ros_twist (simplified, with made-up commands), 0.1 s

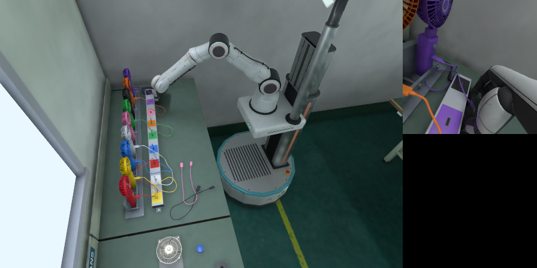R 686 -354 11, 14 -12 -98, -16 -98 10, 4, tips 24 48 155, 25 83 157, 9 63 94, -14 59 83, -31 58 75. Base. Camera 689 956 1137, -15 -62 -77, -97 25 -1

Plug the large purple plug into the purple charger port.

twist: {linear: {x: -0.006, y: -0.004, z: -0.005}, angular: {x: -0.04, y: -0.03, z: -0.11}}
gripper: {position: 0.005}
thumb: {thumb_x: -0.002, thumb_y: -0.012, thumb_z: 0.002}
index: {index_x: 0.000, index_y: 0.000, index_z: 0.000}
middle: {middle_x: 0.000, middle_y: 0.000, middle_z: 0.000}
ring: {ring_x: 0.000, ring_y: 0.000, ring_z: 0.000}
little: {little_x: 0.000, little_y: 0.000, little_z: 0.000}
cmd_vel: {linear: {x: 0.000, y: 0.000}, angular: {z: 0.00}}
